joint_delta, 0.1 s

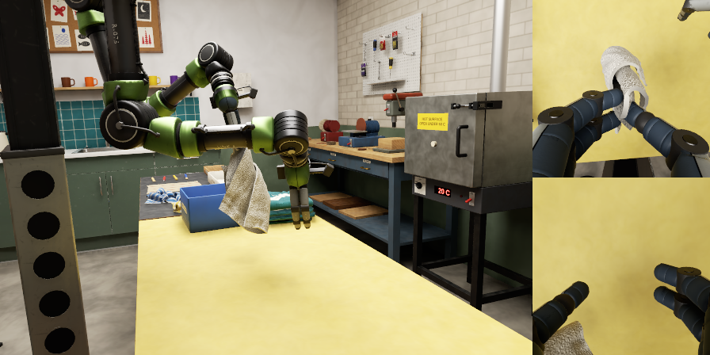R joints 35 -8 99 50 -87 89, 428 -335 967, 16 9 -98, -58 -80 -17, 59, tips 0 -39 145, 12 38 146, -12 38 147. L joints -49 6 116 29 -95 118, 359 -146 1143, 22 -5 -97, -42 -91 -5, 0, tips 0 8 146, 12 -7 147, -12 -6 147. Torso joints 840. Base. Camera -110 -1109 1227, 49 86 -17, 86 -50 -4

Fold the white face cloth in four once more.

R506484507535540548501t500500500i500500500m500500500 L520490502491535534500t500472483i500522488m500523488 B500500500
